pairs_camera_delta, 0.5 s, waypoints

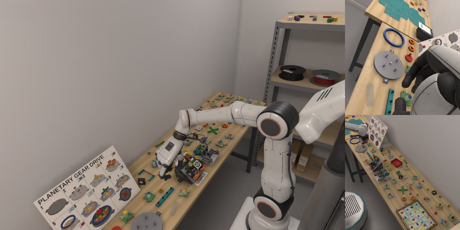R 1 294 1066, 9 84 53, -77 39 -50, 12, tips 24 43 155, 25 90 156, 8 62 105, -14 57 94, -30 55 85. Base. Camera 1004, -8 -84 -54

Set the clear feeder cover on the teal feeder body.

position x=+1 y=+23 z=+12 rotation rx=+3.3 ry=+29.6 rz=+19.2 grip=+4 thumb thumb_x=+0 thumb_y=-3 thumb_z=+0 index index_x=-1 index_y=+3 index_z=+0 middle middle_x=+1 middle_y=+0 middle_z=-1 ring ring_x=+0 ring_y=+0 ring_z=+0 little little_x=+1 little_y=+1 little_z=+0 | base forward=+0 left=+0 turn_left=+0.0
